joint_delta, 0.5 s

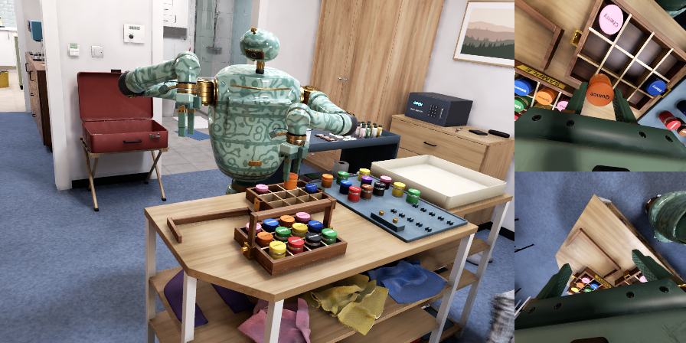R joints 112 65 -79 110 140 -126 18, 471 -331 273, 20 1 -98, -93 31 -19, 110. L joints 91 12 -76 80 125 -126 -33, 524 30 141, 0 0 -100, -59 81 1, 45. Torso joints 296. Base. Camera 1723 -439 617, -90 26 -35, 24 97 10

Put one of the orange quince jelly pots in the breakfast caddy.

L431428503503416517382490 B500500500
